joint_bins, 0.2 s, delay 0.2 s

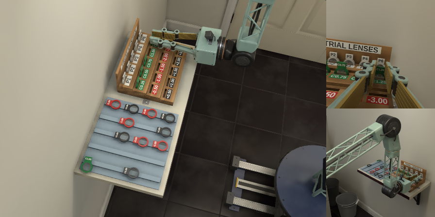R joints 14 62 121 -13 -87 0, 965 -152 64, 100 -1 -10, -1 -100 0, 22. Torso joints 170. Base. Camera 784 750 1146, 7 -48 -87, -97 -24 6

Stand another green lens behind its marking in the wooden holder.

128 128 128 128 129 127 49 128 128 128 128
